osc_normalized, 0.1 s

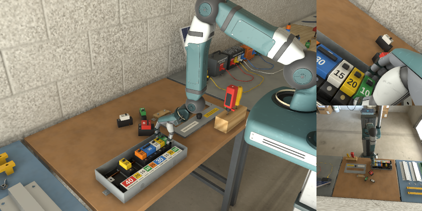R 505 83 866, 2 17 -99, 100 -9 0, 39, tips 15 20 124, 22 73 125, 4 74 125. Base. Camera -67 855 1588, 53 -68 -50, -78 -62 2

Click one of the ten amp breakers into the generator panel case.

[0.000, 0.000, 0.000, 0.000, 0.000, 0.000, 0.29, -0.004, -0.086, 0.012, 0.002, 0.057, 0.006, -0.003, 0.032, 0.006, 0.000, 0.000, 0.000]
